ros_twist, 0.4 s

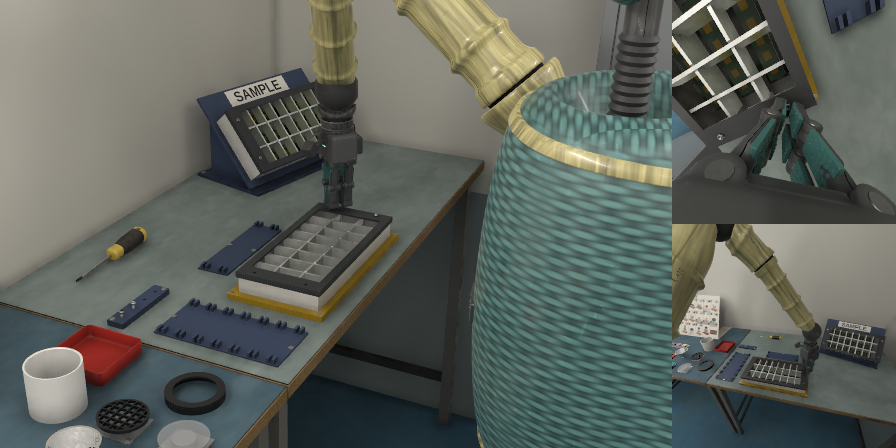R 502 -646 71, -3 -2 -100, 57 -82 0, 7. Base. Camera 185 1009 790, 17 -89 -42, -98 -20 2

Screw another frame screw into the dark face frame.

twist: {linear: {x: -0.001, y: 0.002, z: 0.000}, angular: {x: 0.01, y: 0.00, z: -0.18}}
gripper: {position: 0.000}
cmd_vel: {linear: {x: 0.000, y: 0.000}, angular: {z: 0.000}}
